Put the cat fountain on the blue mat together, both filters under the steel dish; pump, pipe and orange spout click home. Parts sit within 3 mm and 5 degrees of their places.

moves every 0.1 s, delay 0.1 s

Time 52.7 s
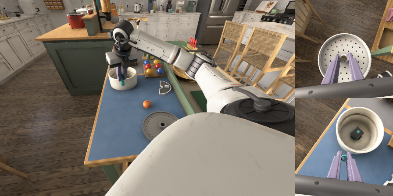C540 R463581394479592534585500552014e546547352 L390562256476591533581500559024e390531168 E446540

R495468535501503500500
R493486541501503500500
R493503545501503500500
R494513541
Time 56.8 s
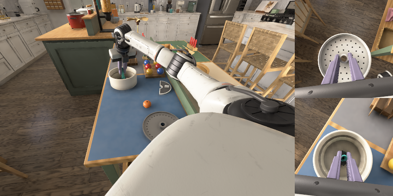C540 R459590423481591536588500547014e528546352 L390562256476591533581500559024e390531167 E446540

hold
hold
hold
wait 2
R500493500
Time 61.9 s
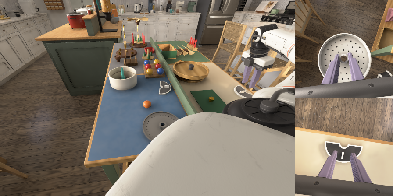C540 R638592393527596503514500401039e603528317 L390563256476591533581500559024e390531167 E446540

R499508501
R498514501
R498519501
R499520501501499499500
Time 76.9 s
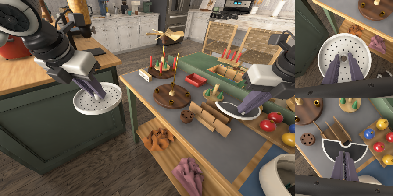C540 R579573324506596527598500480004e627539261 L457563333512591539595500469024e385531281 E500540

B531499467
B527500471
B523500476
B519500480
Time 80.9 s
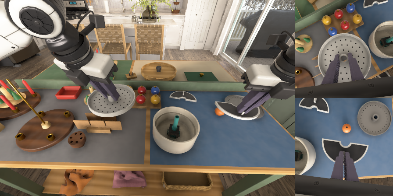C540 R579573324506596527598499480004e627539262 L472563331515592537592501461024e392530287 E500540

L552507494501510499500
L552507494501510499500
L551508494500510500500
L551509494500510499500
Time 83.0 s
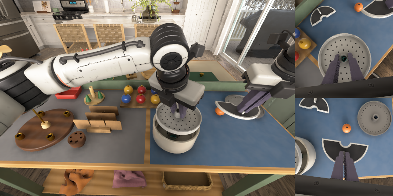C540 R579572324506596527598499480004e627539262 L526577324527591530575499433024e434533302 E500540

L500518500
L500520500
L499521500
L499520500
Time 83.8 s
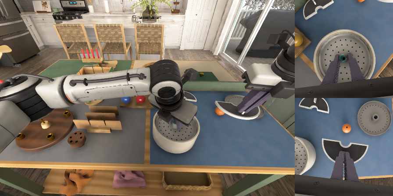C540 R579572324506596527598499480004e627539262 L526592324527591530575499433024e433541302 E500540

hold
hold
L500502500499500500517
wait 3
L500500500
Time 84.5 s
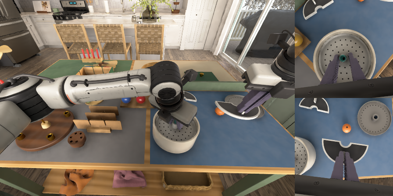C540 R579572324506596527598499480004e627539262 L526592325527591530575500433039e433541302 E500540

hold
hold
hold
L500492500500500500515
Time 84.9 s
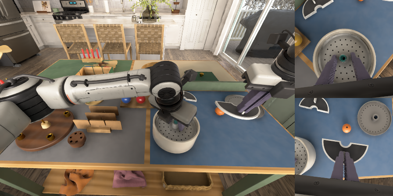C540 R579572324506596527598499480004e627539262 L526592325527592530575499433041e433541302 E500540

L500483500
L500474500
R499500500 L500471500
R493500499 L500477500
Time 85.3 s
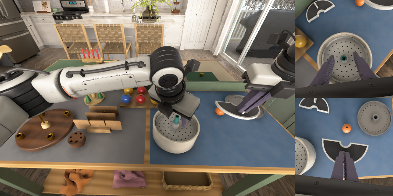C540 R579572324506596527598499480004e627539262 L526584325527591530575499433056e434538302 E500540

R486499497e496493507 L498487500
R473498494e494486513 L488491500
R461497492500501500500e487484520 L476491500e490499499
R454496491e482480525 L462491500e465499496
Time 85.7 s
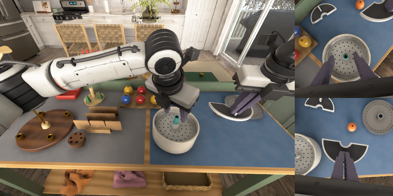C540 R570572322506596527598499480004e625537265 L522578325527592530575500433056e432534302 E500540

R451496491e479474526 L451493501
R450496490500501501500e474472526 L446495500
R450497490e470477527 L445499499
R451500490e467477525 L445502500
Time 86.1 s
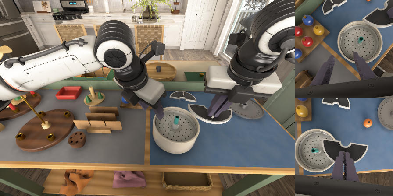C540 R548571318507596527598499478004e615526277 L501575325528591530575499433056e413535298 E500540

R453503491500501500500e465480524 L445503500
R459504492e466490522 L450503500
R466506493e472496517 L458503500
R477506495 L472502500500500501500
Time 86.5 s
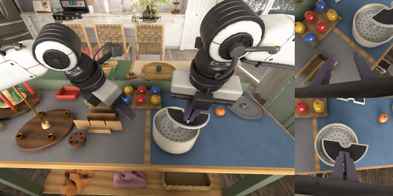C540 R529572314508596527597499477004e599518288 L478576325528591530575499433056e392537287 E500540

R487504498 L483501500
R495504499 L492500500
R498505500
R500504500
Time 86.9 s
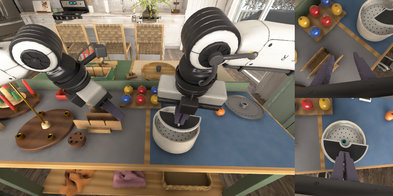C540 R523574313507596527597499477004e593517291 L471576324527591530575500433056e385538281 E500540

hold
hold
hold
R499503500
R499508500
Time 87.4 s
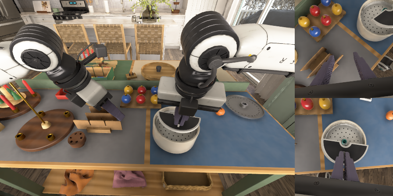C540 R523575313507596527597499477004e593518291 L471576324527592530575500433056e385538281 E500540

R499514501
R499519501500500501500
R499520500
R499519500
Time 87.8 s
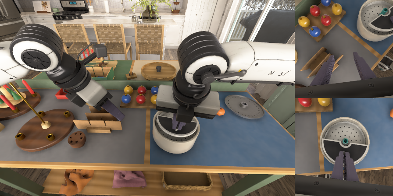C540 R523582313506596527597500477004e593521292 L471576324527592530575500433056e385538281 E500540

R500518500
R500516500
R500512500
R500507500
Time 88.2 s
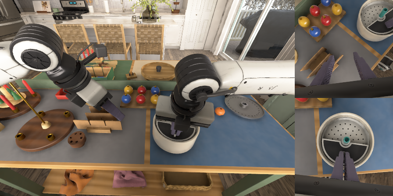C540 R523590313506596527597500477004e594526293 L471576324527592530575500433056e385538281 E500540

R500503500
hold
hold
R500500500500500500527
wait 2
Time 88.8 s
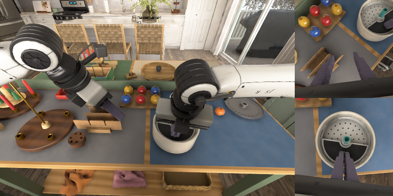C540 R523591313506596527597500477004e594527293 L471576325527592530575500433056e385538281 E500540

hold
hold
hold
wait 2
R500493500
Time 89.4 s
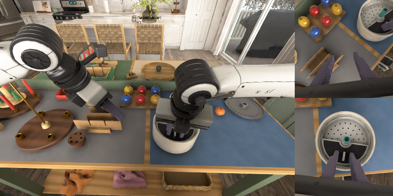C540 R523591313506596527597500477031e594527293 L471576325527592530575500433056e385538281 E500540

R500485501
R503474509
R507467519501501499500
R511470532
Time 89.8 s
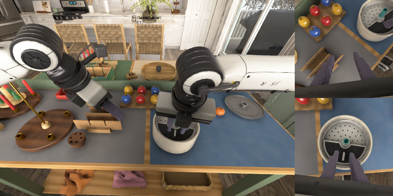C540 R523584315506596527597500477031e594524292 L471576325527592530575500433056e385538281 E500540

R515478541502500500500
R518487547503500500500e505495496
R518494549503501499500
R518500549503501499500
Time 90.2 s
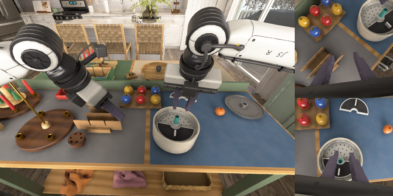C540 R529574332507595529597500476031e596520291 L471576325527592530575500433056e385538281 E500540

R518506549504501499500
R518509549
R517511549503500499500
R517514548504501499500
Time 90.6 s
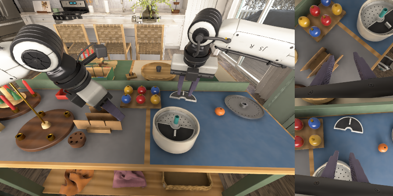C540 R538575354509594532597500475031e594522292 L471577325527592530575500433056e385538281 E500540

R517517547504501499500
R517518546504500499500
R515520544503500499500
R513521539503501499500
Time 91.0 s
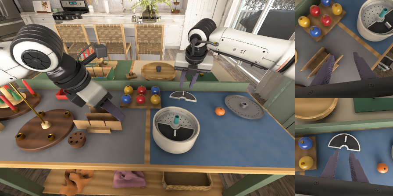C540 R546582375510593536597499474031e589527295 L471577324527592530575500433056e385538281 E500540

R510520531
R506516520502500500500
R503511512502500500500
R501506505
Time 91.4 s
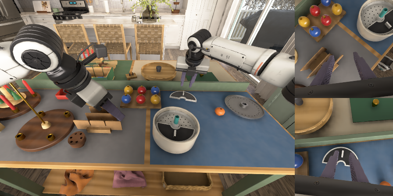C540 R551590388511592538596499473031e582531298 L471577324527592530575500433056e385538281 E500540

hold
hold
hold
hold
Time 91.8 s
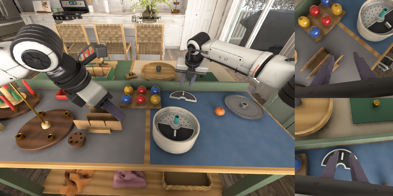C540 R551592390511592539596500473031e581532299 L471577325527592530575500433056e385538281 E500540

R500503500
R499508501
R499515501501499500500
R499519500
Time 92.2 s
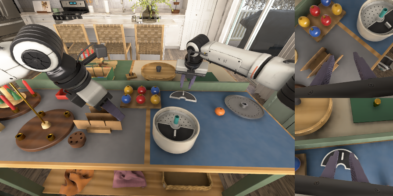C540 R551594390511591539596500473031e581533299 L471577325527592530575500433056e385538281 E500540

R499520500
R499518501
R499514500
R500508500
